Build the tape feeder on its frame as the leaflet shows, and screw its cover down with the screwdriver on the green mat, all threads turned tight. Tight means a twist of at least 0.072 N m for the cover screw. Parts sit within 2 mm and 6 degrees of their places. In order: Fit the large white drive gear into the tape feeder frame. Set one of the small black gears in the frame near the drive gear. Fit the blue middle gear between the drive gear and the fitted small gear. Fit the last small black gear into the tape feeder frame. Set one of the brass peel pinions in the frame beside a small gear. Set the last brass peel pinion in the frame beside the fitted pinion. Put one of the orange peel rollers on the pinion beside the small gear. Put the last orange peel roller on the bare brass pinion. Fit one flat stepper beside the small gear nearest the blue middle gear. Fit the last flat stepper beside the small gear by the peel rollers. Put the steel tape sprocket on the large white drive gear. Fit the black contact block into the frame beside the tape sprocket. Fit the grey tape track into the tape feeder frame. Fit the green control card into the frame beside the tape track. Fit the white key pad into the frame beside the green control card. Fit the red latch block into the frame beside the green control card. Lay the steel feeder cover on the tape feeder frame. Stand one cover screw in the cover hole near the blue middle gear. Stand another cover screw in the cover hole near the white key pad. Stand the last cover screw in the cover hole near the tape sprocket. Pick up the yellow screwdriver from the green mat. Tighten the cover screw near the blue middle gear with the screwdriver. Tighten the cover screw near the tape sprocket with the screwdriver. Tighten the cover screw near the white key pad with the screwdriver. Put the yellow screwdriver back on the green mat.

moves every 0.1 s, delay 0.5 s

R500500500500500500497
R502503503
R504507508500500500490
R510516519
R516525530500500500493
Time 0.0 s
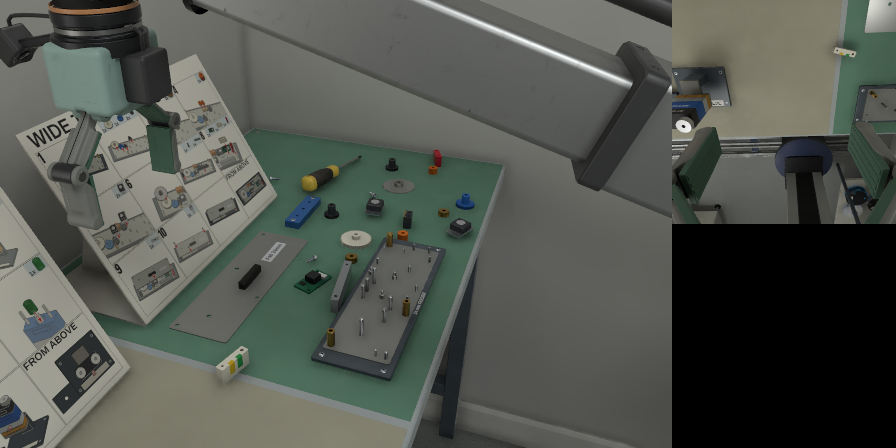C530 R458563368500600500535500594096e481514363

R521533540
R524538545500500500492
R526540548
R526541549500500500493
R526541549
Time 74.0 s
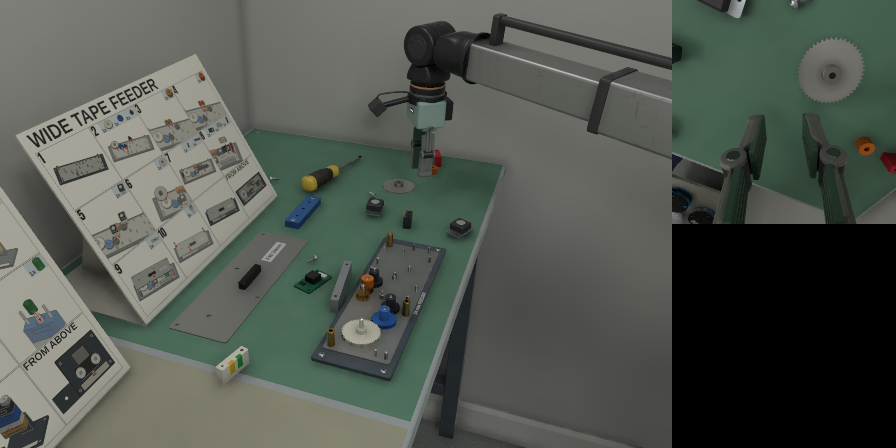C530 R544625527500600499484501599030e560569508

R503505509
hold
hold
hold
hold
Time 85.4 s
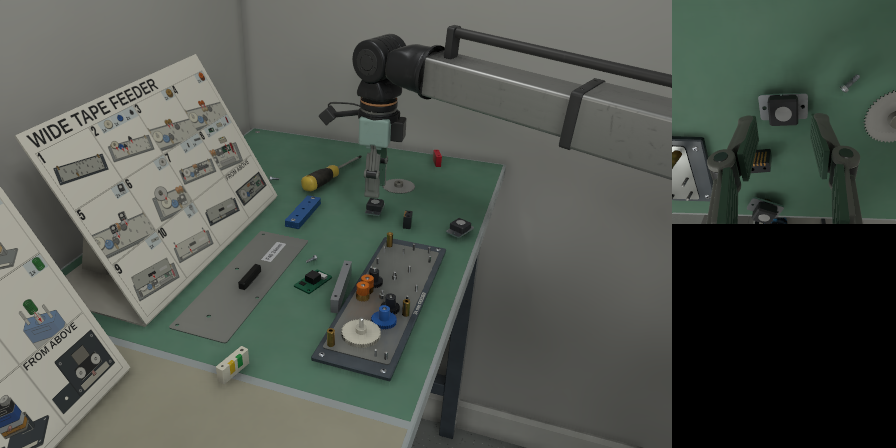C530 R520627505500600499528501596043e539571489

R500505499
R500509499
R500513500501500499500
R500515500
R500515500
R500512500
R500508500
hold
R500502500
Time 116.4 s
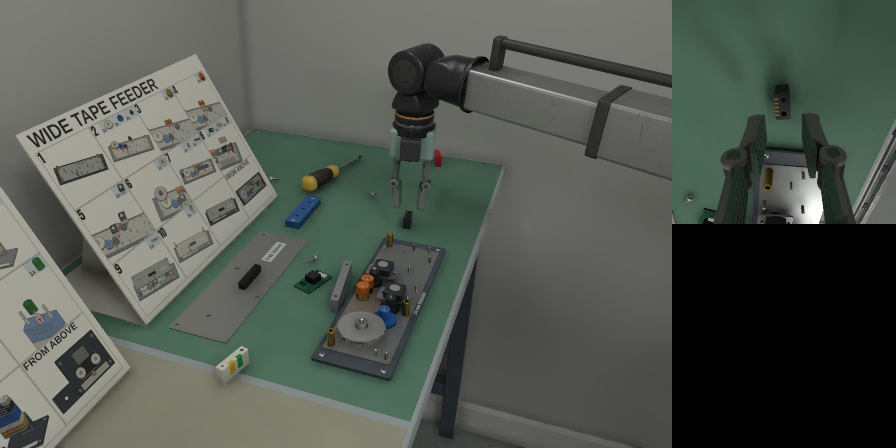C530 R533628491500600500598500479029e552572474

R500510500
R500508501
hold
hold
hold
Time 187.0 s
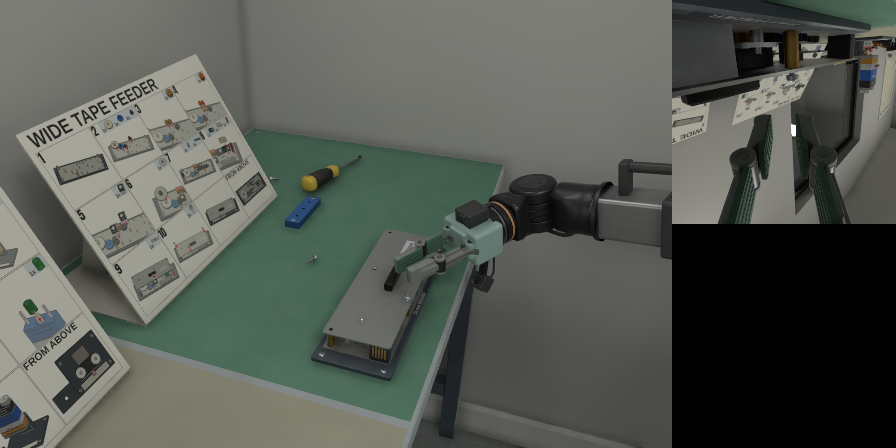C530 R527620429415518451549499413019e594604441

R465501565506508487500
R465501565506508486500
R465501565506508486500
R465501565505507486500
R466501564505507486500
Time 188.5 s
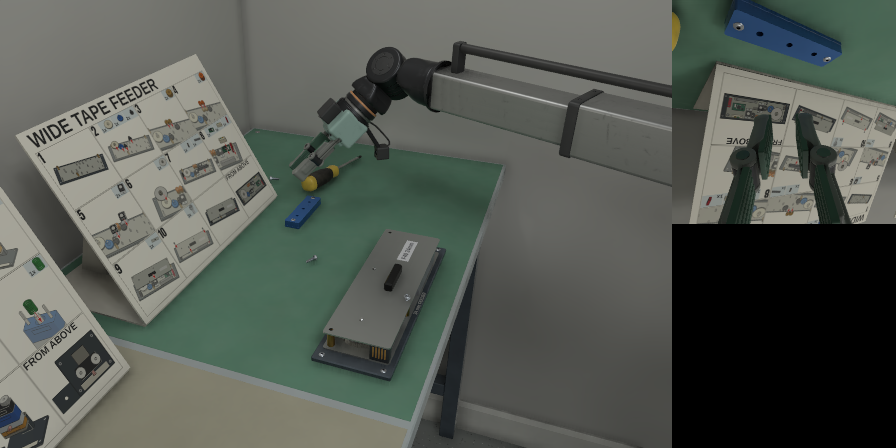C530 R483619509433573485521499402020e537577502

R486522526501503494500
R492522514
R497518506
R499511502
R500506501
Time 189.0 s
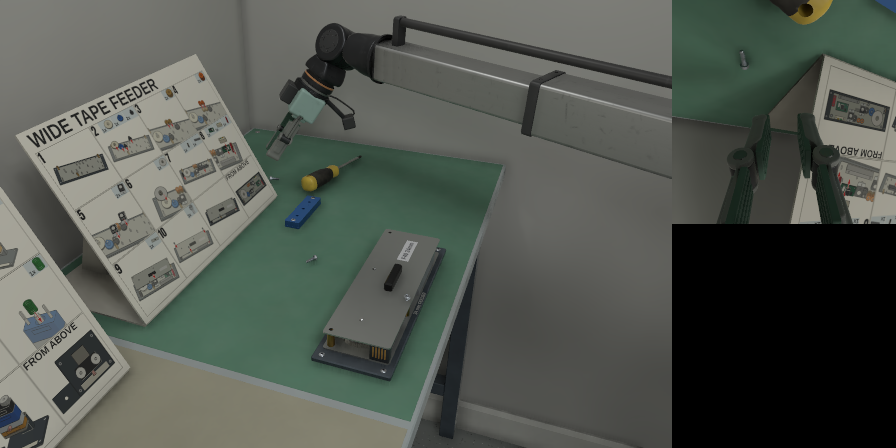C530 R470621533447585494511500401022e517574521

hold
hold
hold
R500503500
R500506500
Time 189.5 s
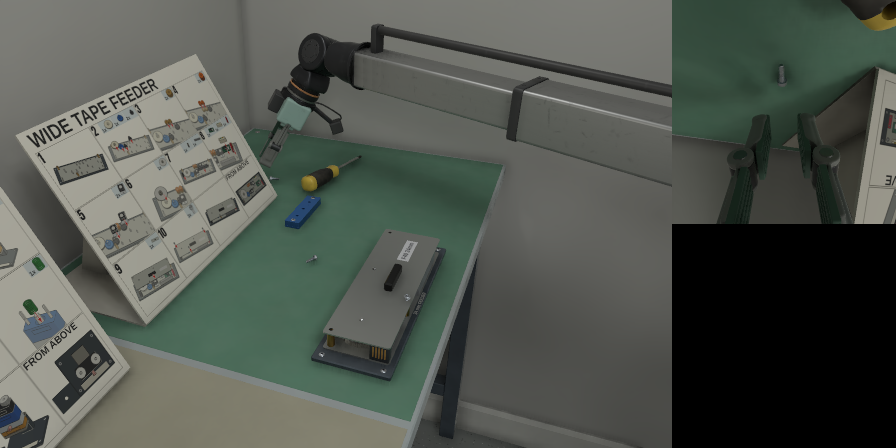C530 R467628538450587495510500400022e513579524

R500511500500501499500
R500515500
R500517500
R501516500
R501513500
R501509500
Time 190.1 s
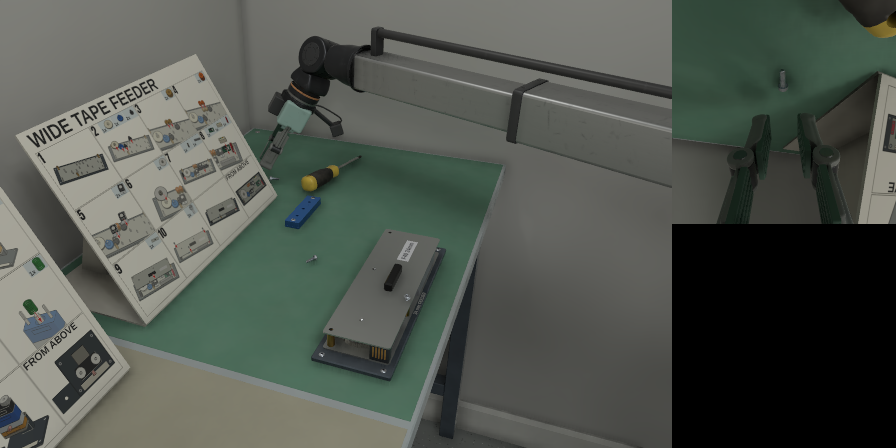C530 R467630538450587495510500400022e513581524

R500505500
hold
R500501500500500500478
hold
hold
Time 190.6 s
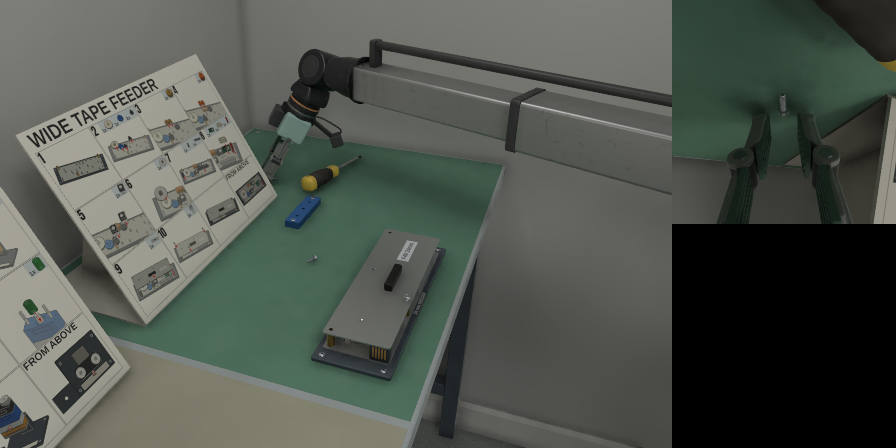C530 R467635538451587496509500400022e513585524

hold
hold
hold
hold
hold
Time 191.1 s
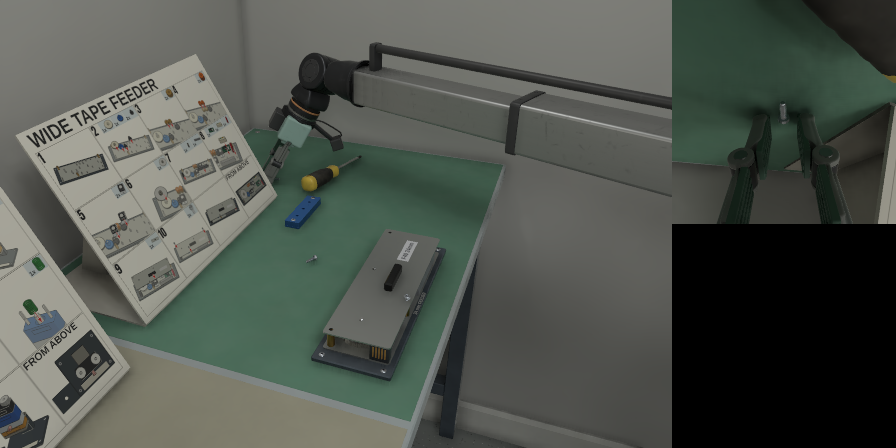C530 R467637538451587496509500400009e513586524

R500496500
R500490500
R500481499
R502473497500499500500
R510472487500496500500
R520474476500492500500
R531484464500488500500
R538491456500485500500
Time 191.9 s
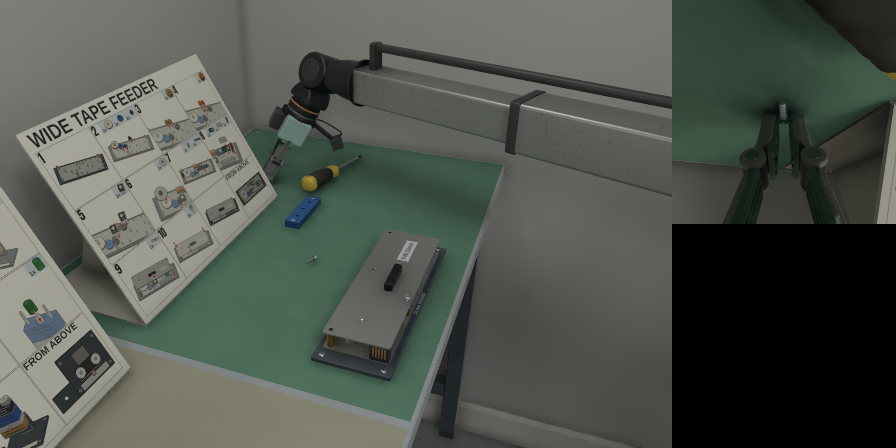C530 R467636538451587496509500400008e513586524

R542497452500483500500
R543498450500482500500
R543500450499482500500
R542500450499482500500
R540503453499484500500
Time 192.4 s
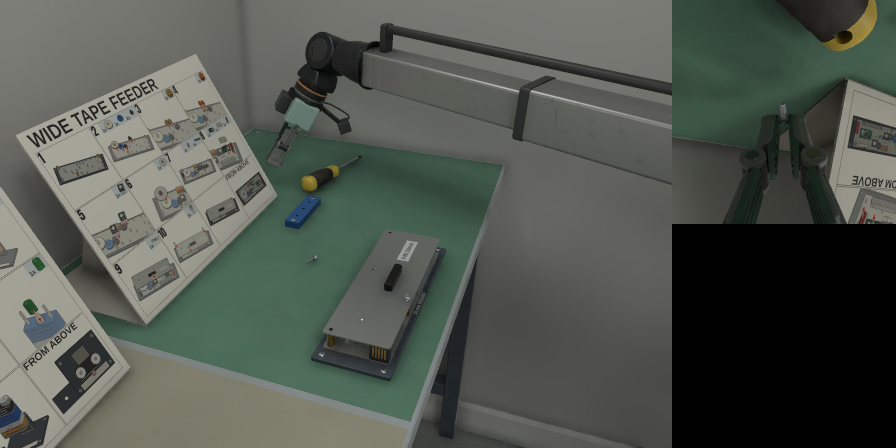C530 R474626530452587491518500402008e521576517

R537506457500485500500
R532511463500487499500
R525515470500489500500
R518518479
R511520487500495500500
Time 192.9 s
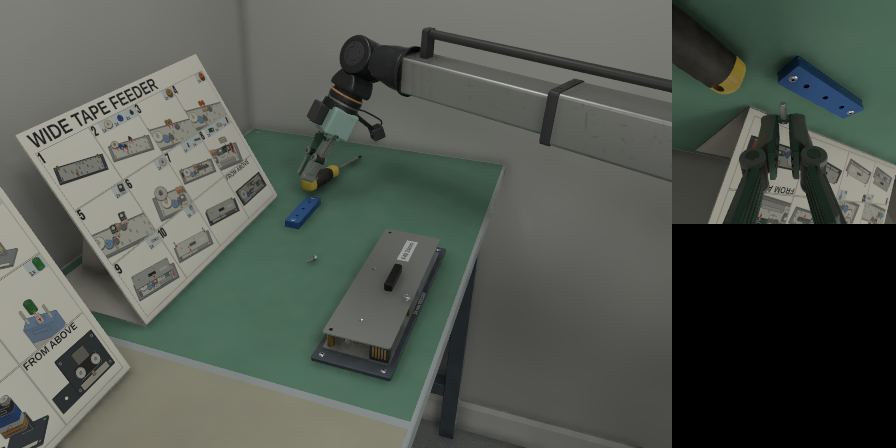C530 R492625510455587480541500409008e537576503

R506519493
R503517497
R501513499
R501509500
R500505500
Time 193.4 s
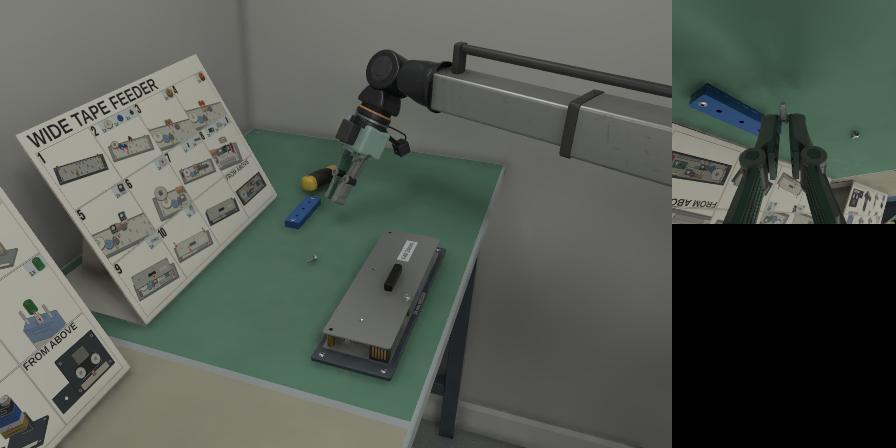C530 R503630497459587473555500417008e545581495

R500502500500500500513
hold
hold
hold
R500500500500500499500
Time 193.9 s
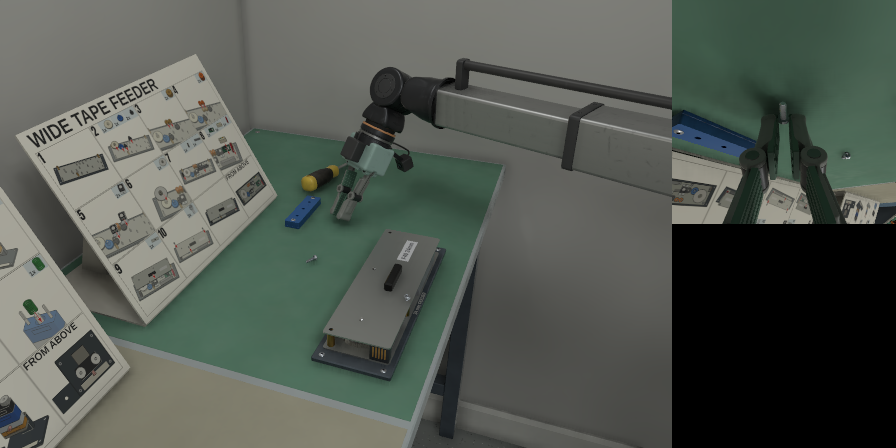C530 R504636496459587472557500418008e546586494

R500499500501500498500
R500498499502500496500
R499496499505500492500
R499495499508500488500
R498494499510500486500
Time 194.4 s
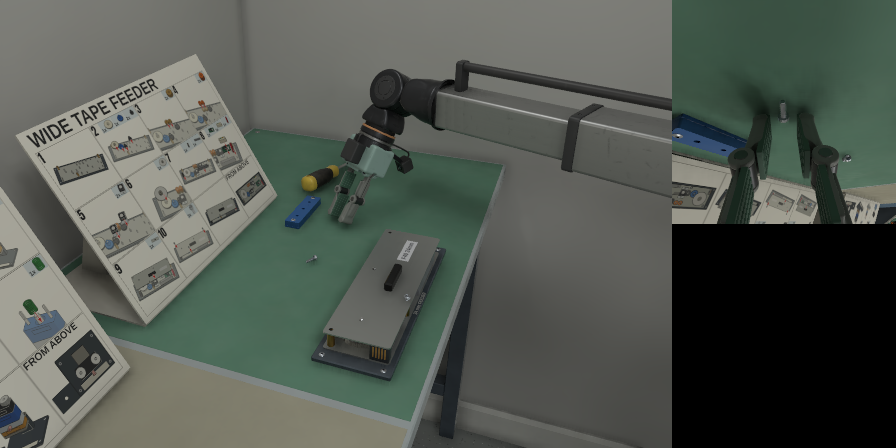C530 R504636496459587472557500418021e545586494

R498493499511500484500
R498492499511500484500
R498492499511500483500
R498492499511500484500
R499492499511500485500
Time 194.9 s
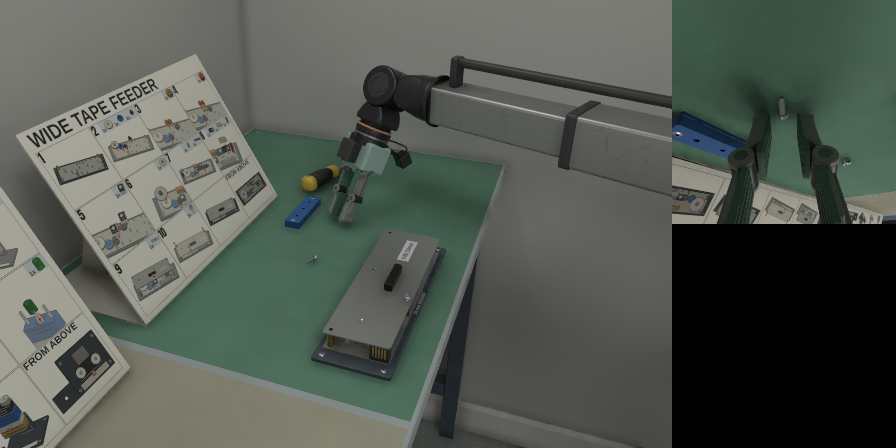C530 R504636495466591476557500418021e542583492

R499493499509500488500
R499495499506500491500
hold
R499499500501500497500
hold
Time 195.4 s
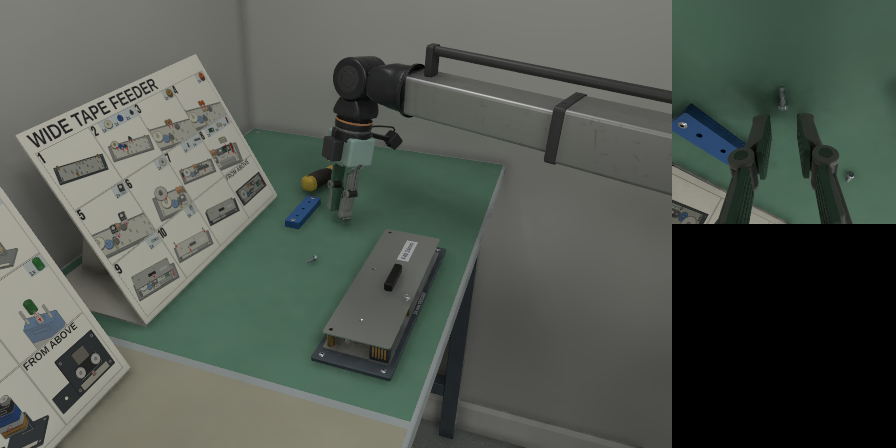C530 R503633495488599491557500418021e530577484

hold
hold
R500502500
R500505500500501500500
R500510500
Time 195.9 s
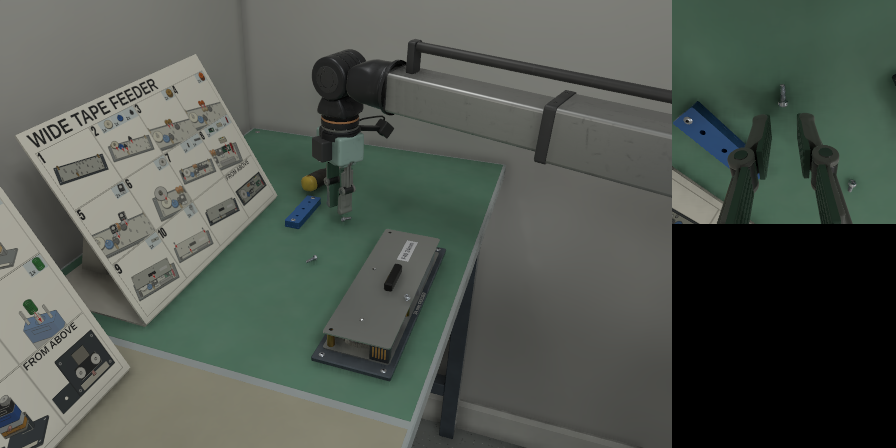C530 R503631495500600500557500418021e523574480

R500514500501502500500
R500515500
R500514500
R500511500
R500508500
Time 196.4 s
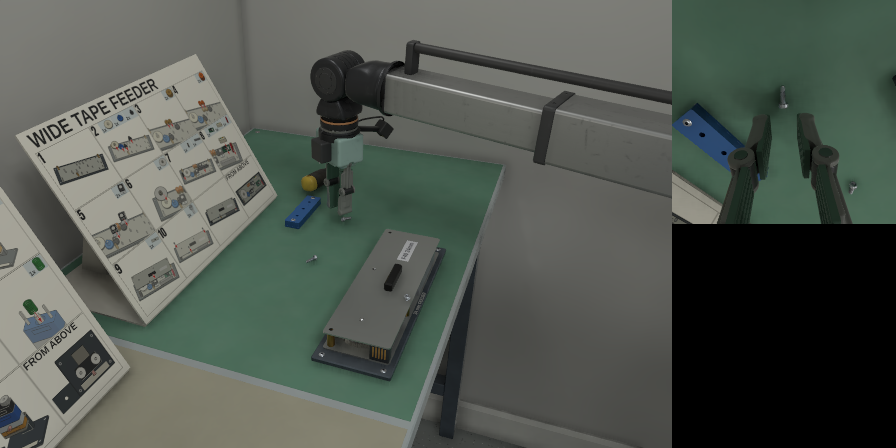C530 R503632495500600500556499417021e523575480

hold
hold
R500501500500500500479
hold
hold
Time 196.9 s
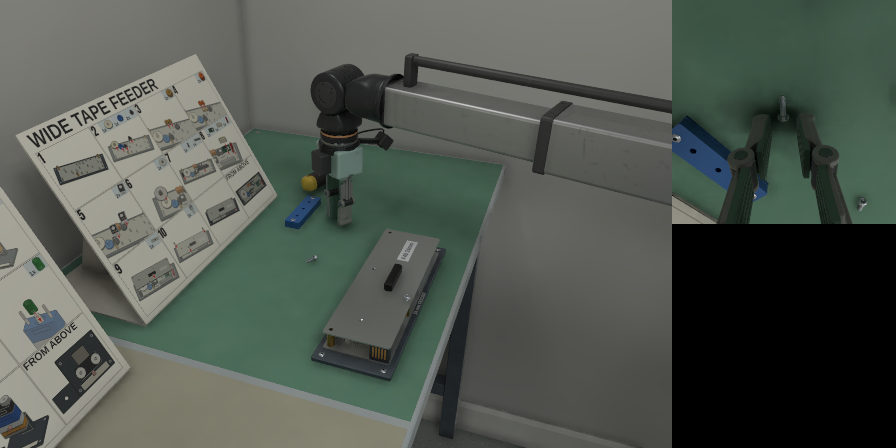C530 R503637495500600500555500416021e523580480

hold
hold
hold
R500496500
R500490500
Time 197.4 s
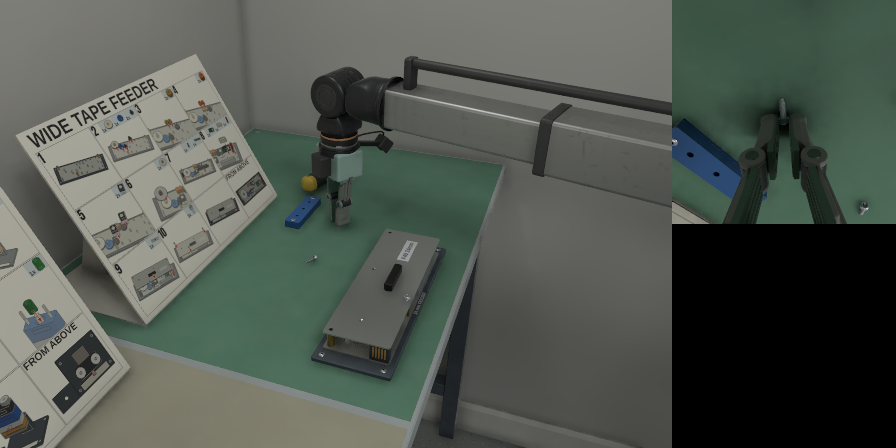C530 R503638495500600500555500416008e523581480

R500480500
R501472500499500501500
R501467499498499502500
R503465497496498505500
R506471493493497509500
R509479491490495514500
R511487489488494517500
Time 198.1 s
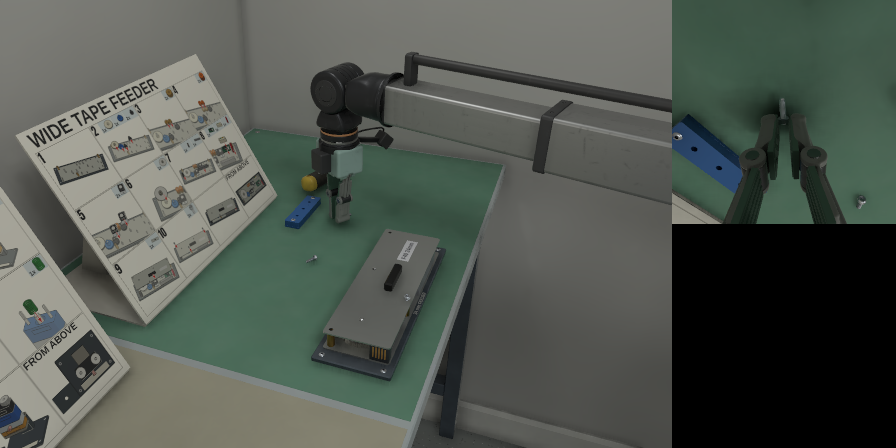C530 R503635495500600500555500416008e523578480

R511493488487493518500
R512496487486493518500
R511497487485493518500
R512498488485494518500
R512498488484494517500
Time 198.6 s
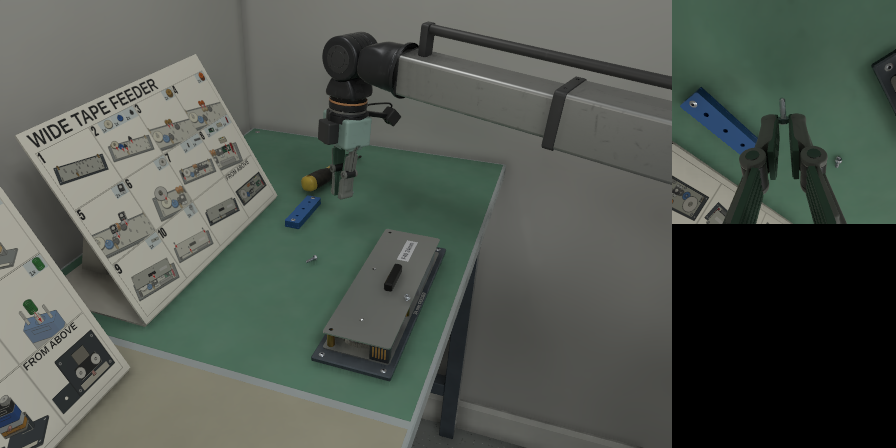C530 R505622493489599492558499419008e532567482

R512498488484493517500
R512498487484493516500
R512499488484493516500
R513499487483493516500
R513498488483494516500
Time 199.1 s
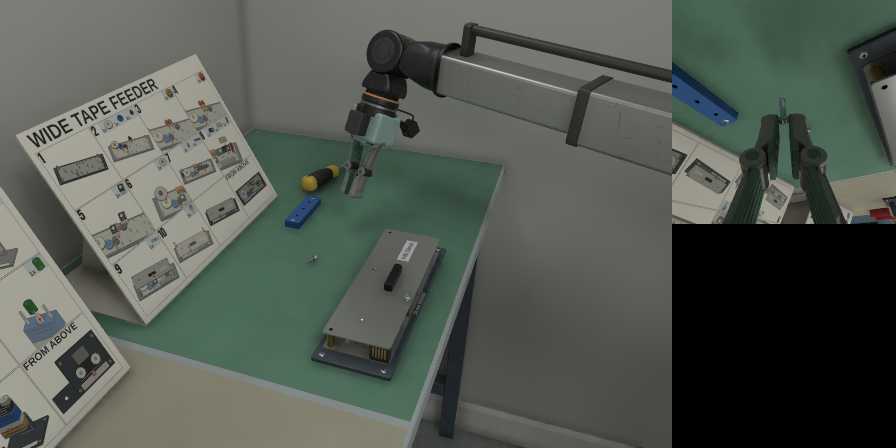C530 R509621488469591473565499424008e545570487

R513498488482494515500
R513499488482494515500
R513499488482493514500
R513500488482493514500
R513500488482493514500
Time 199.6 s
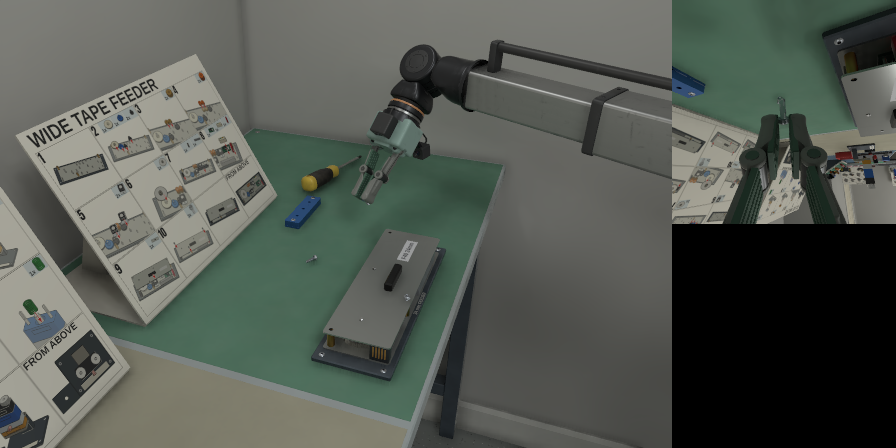C530 R515620482452571448573499432008e560581494

R513502488481493513500
R513504489482494513500
R511509491484495510500
R509512493488496508500
R505512495
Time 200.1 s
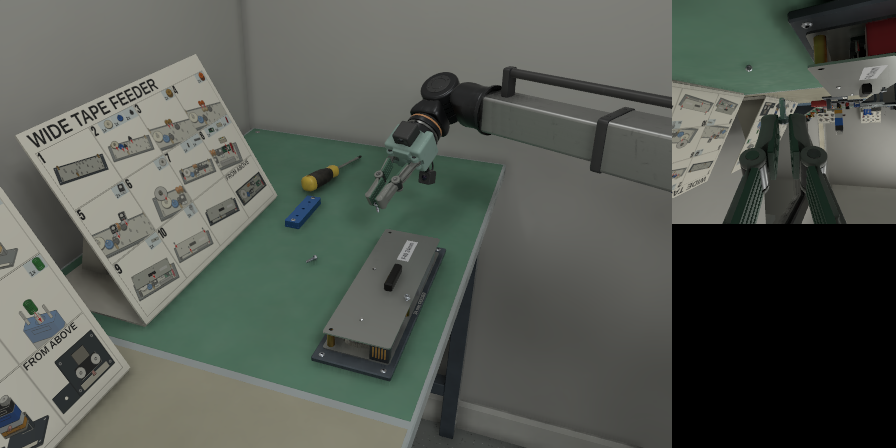C530 R520619477446544428579498439008e568594499

R502509498
hold
R500503500
R500501500500500500500
hold
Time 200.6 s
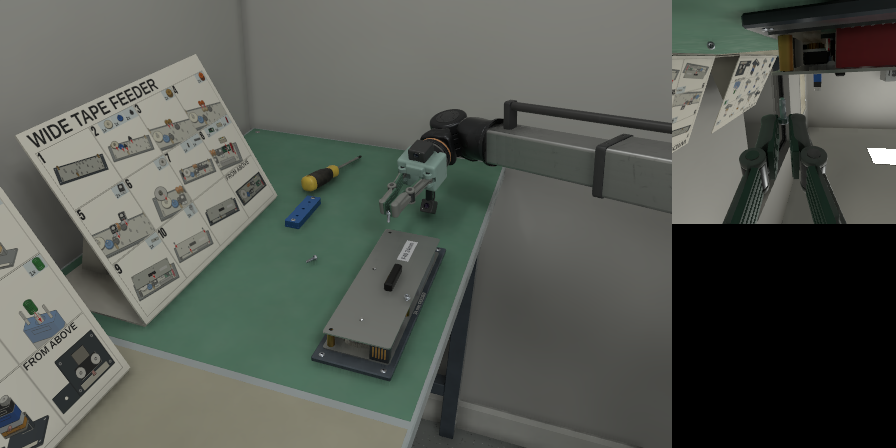C530 R524622473447520418584498445008e570607501

hold
hold
R500501500501500502500
R500502500501500503500
R500503500501500503500
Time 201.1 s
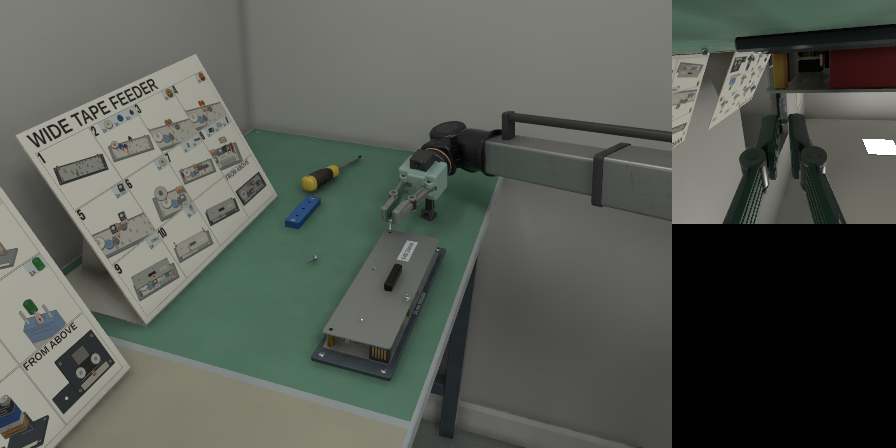C530 R525624473447517417584498446008e570610501

R500504500
R500505500
R500506500
R500506500
R500506500
R500507500
R500506500
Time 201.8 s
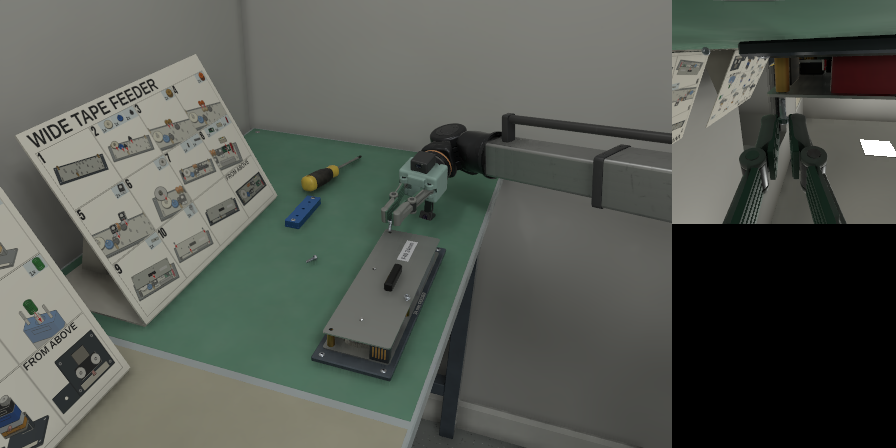C530 R525625473447516417584501446008e571611501

R500505500
hold
R500501500
hold
hold
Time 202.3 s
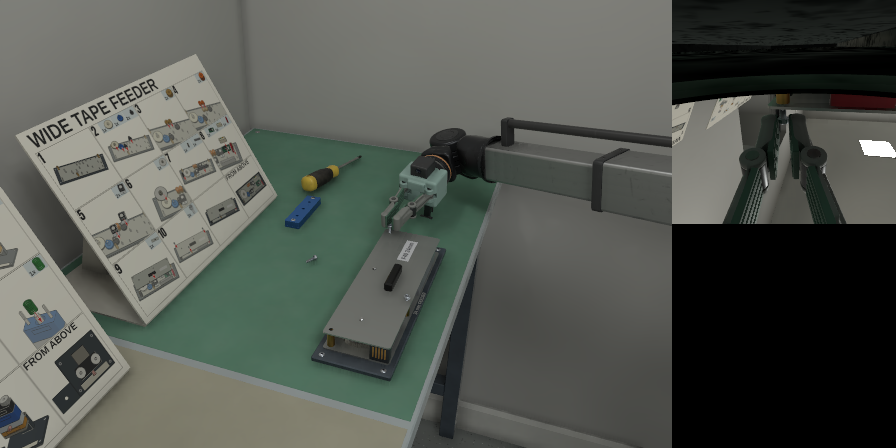C530 R525628473447516417584501446008e571614501

hold
R500500500500500500511
hold
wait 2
R500499500
R500495500
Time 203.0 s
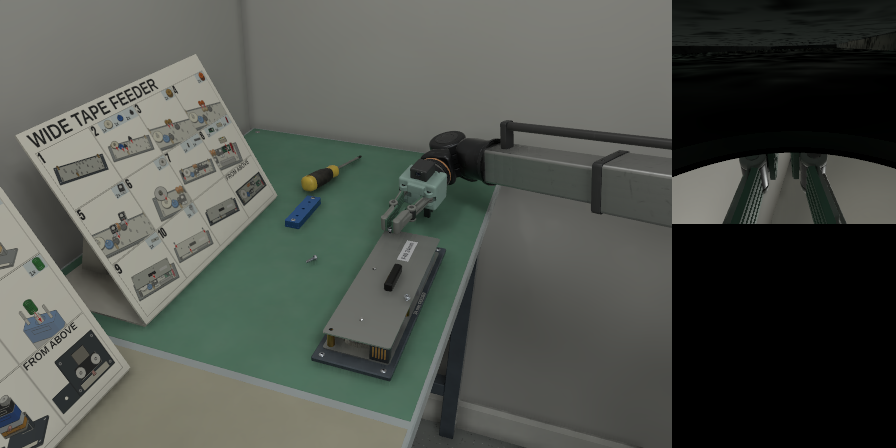C530 R525629473447516417584501446008e571615501

R500490500501499500500
R499483500505497497500
R498478499510495494500
R497478499515492491500
R497482499518490490500
R497488499520489490500
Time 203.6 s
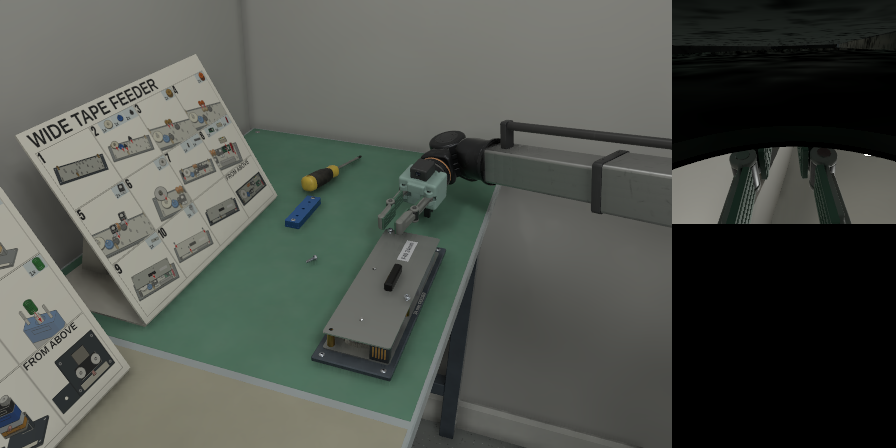C530 R525628473447516417584501446019e571614501

R497493499521489490500
R497496499521490491500
R497497500521490491500
R497498500521489492500
R496499500522489493500
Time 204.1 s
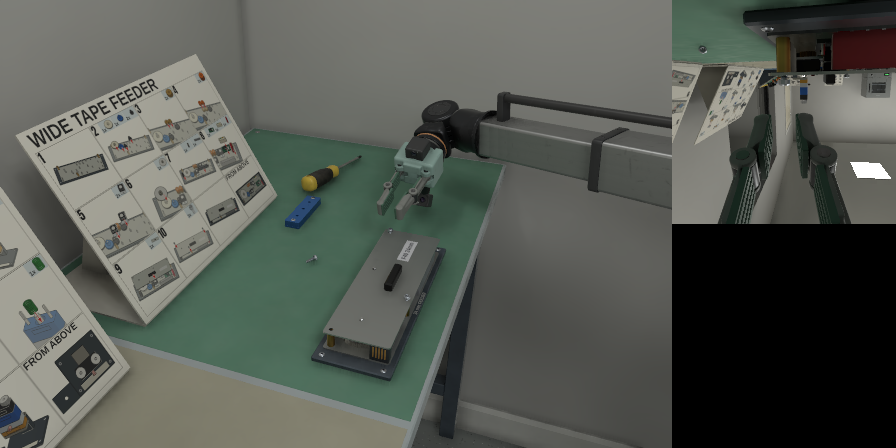C530 R524621473455532416588501453019e566600501

R497500500522489493500
R496501500522489494500
R497501500522489495500
R496501500523489495500
R496501500523489496500
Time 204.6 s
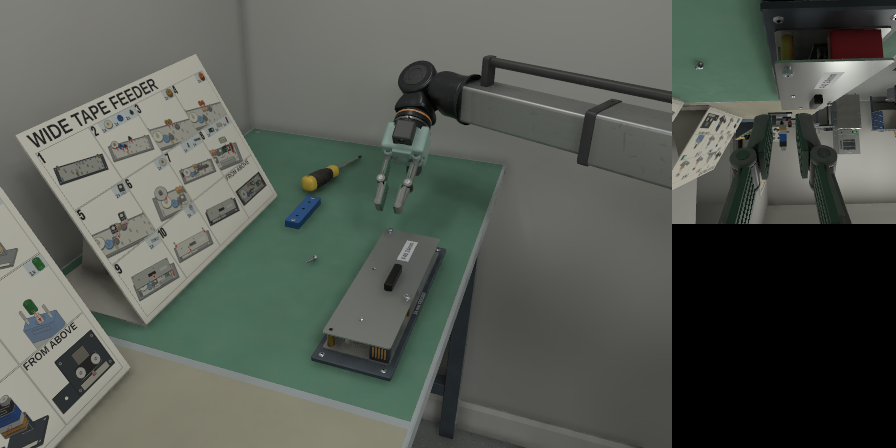C530 R523619472475563426595501469019e553581496

R496501500523489497500
R496501501523489498500
R496500500523489498500
R495500500522488499500
R494500500521486500500
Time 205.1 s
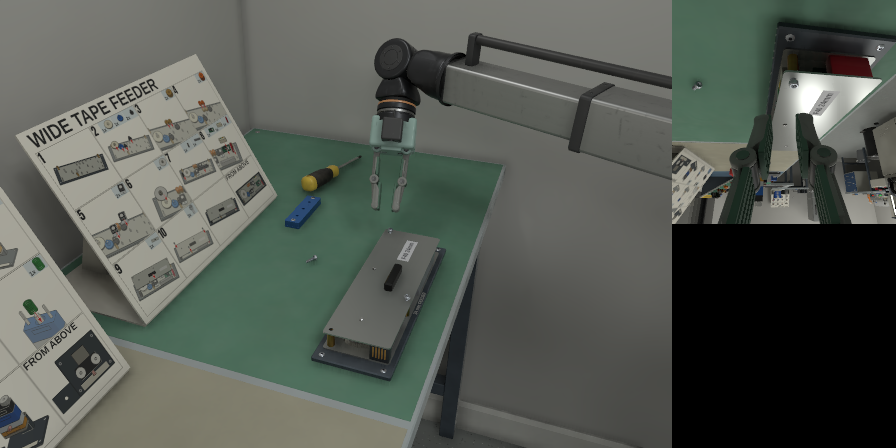C530 R522619472490583445599501483019e546573487

R494500500519483501500
R492500499517481502500
R491500499514479502500
R490500498510478502500
R490500498507477502500
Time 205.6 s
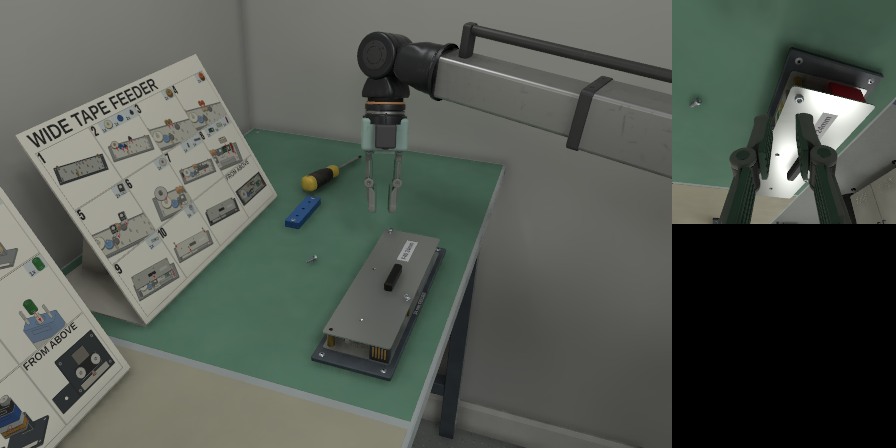C530 R520619472500597476600501501019e539566470

R490500497504476501500
R490500497502475501500
R490500497501474501500
R490500497500474500500
R490500497500475500500
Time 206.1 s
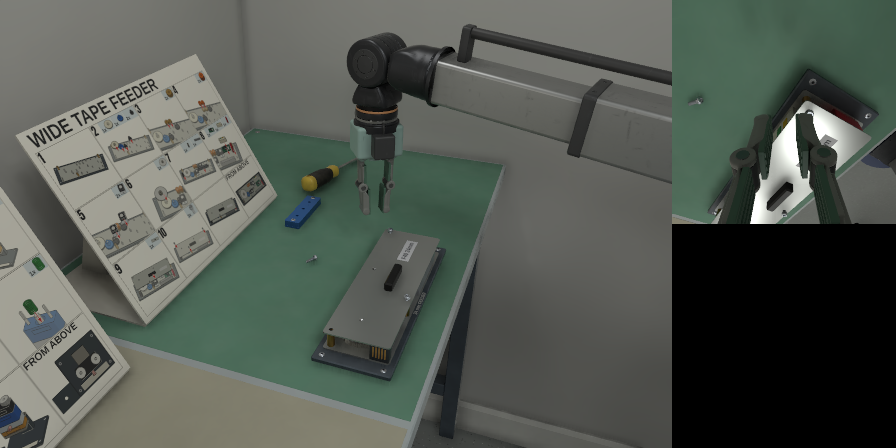C530 R517619472501600496597500526019e537565460

R489500497500475500500
R489500497500475500500
R489500496500475500500
R489500496500475500500
R490500496500475500500
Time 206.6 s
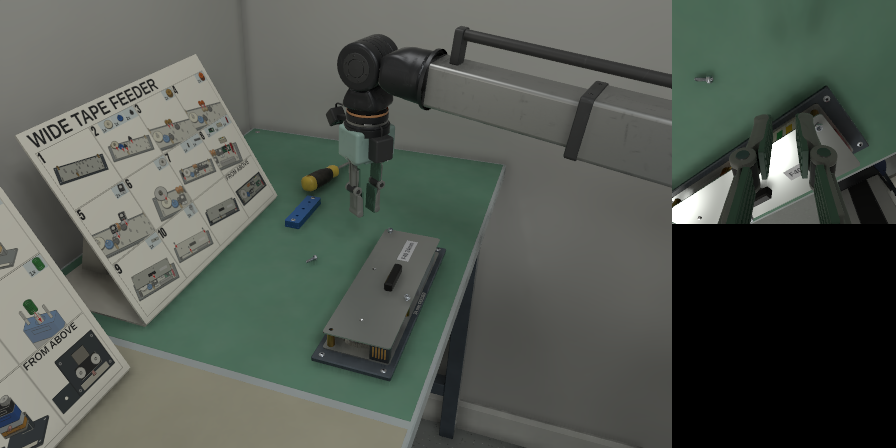C530 R512619471500600500579500561019e533564457

R490500497500475500500
R490500497500474500500
R489500497500474500500
R489501497500475500500
R489501497500475500500
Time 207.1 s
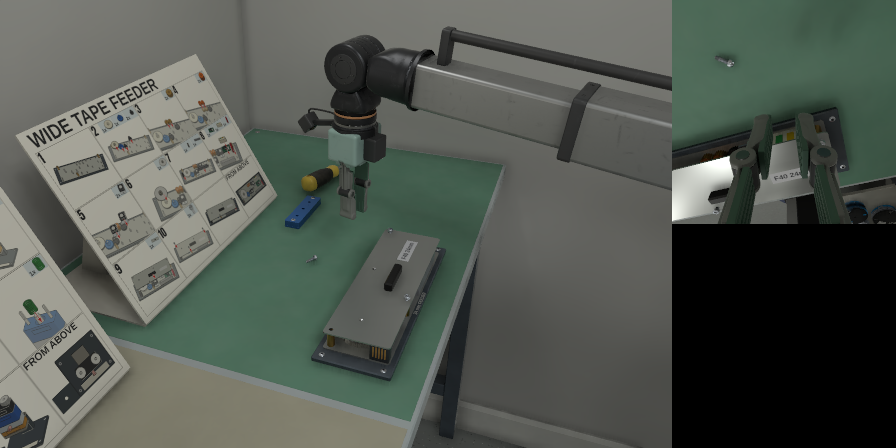C530 R508619470500600500556500583019e529564457

R490502497500475500500
R490502497500475500500
R490503497500475501500
R489503497500475501500
R489504496500474500500
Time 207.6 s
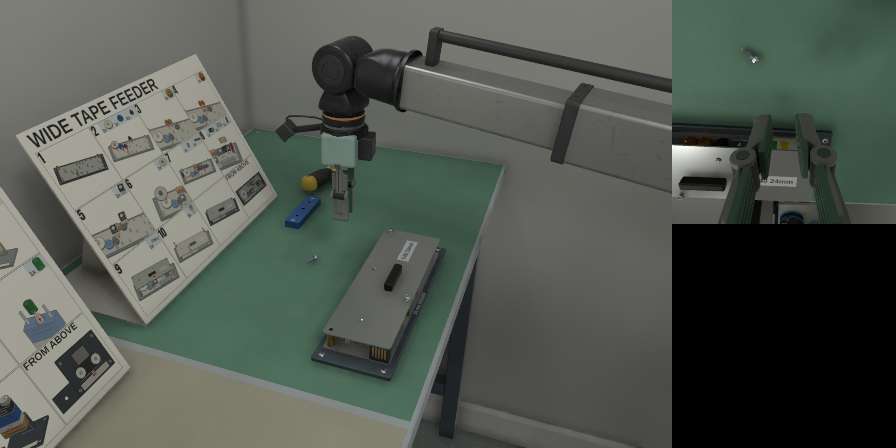C530 R504619468500600500522500597019e525564456

R489506496500474500500
R489508497500475500500
R490511497500476500503
R492516498500479500500
R494520498500484500500
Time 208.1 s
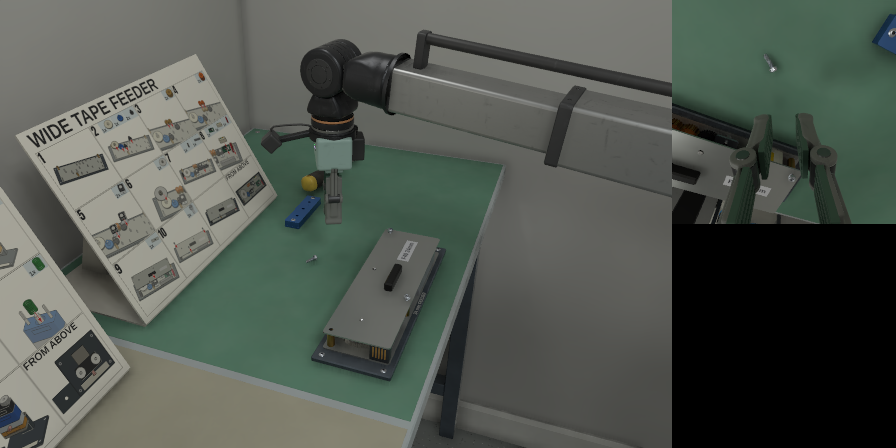C530 R500620467500600500487500599019e522565455

R496519499500490500500
R498514499
R499508500
R500504500
hold
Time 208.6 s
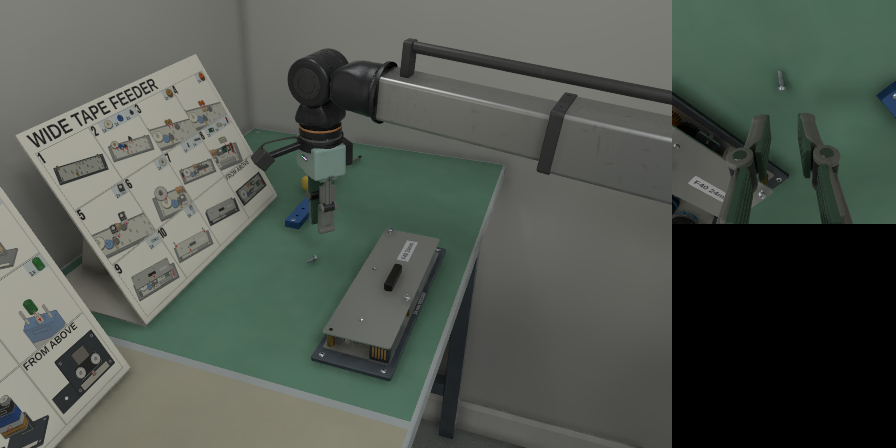C530 R495625466500600500451500587022e517570454

hold
hold
R500502500
R500504500
R501508500
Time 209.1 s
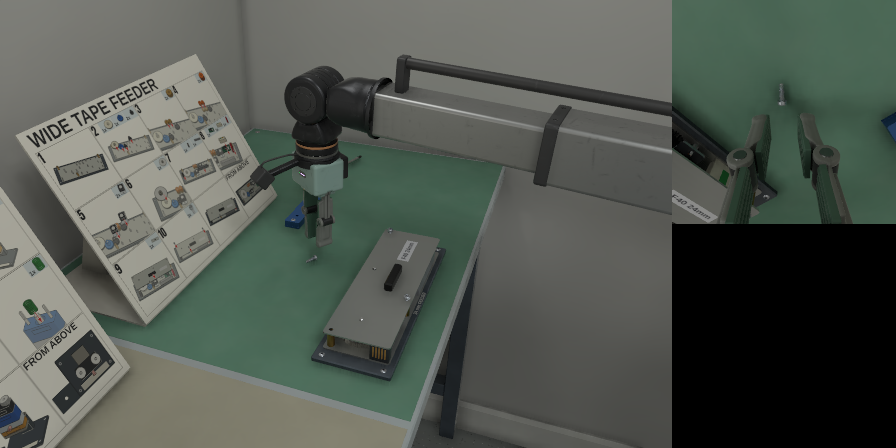C530 R494629465500600500446500584022e516573453

R501511500
R501513500
R501514500
R500513500
R500512500
R500509500
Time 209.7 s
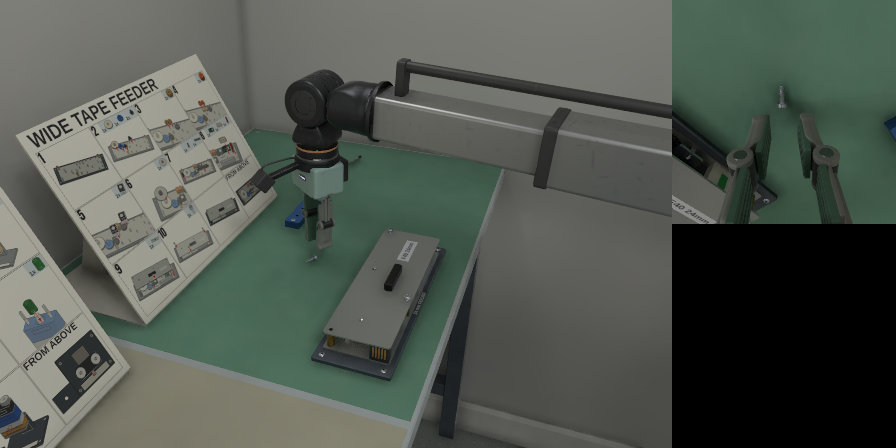C530 R495631465500600500446500584022e516574453

R500507500
hold
hold
hold
R500500500500500500478
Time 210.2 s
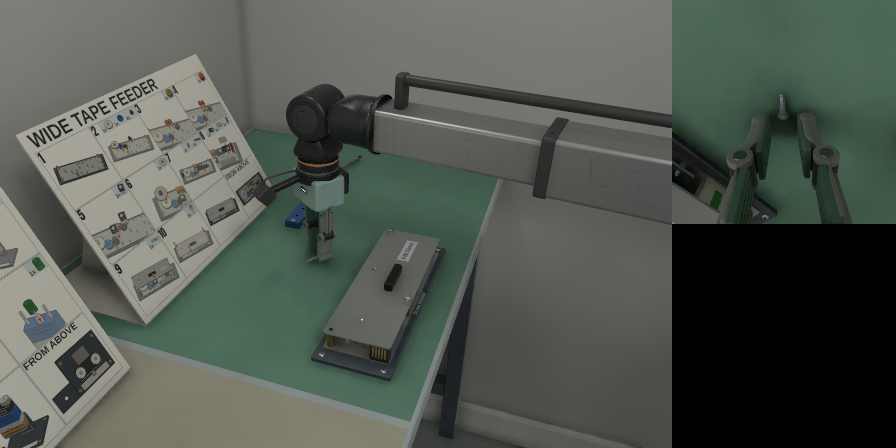C530 R495637465500600500446500584022e517580453

hold
hold
hold
hold
hold
hold
